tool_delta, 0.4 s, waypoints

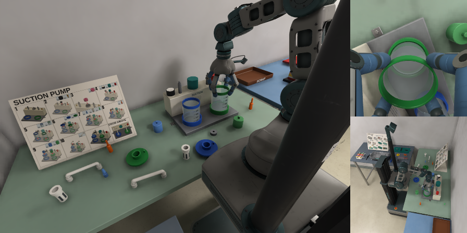R 192 392 733, 0 100 0, -67 0 -75, 78, tips 0 -49 157, 48 0 157, 0 48 157, -49 0 157. Base. Camera 534, -5 59 81, 100 9 0

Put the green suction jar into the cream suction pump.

R500500516500500500485t500516497i475500493m500475493r525500493 B500500500
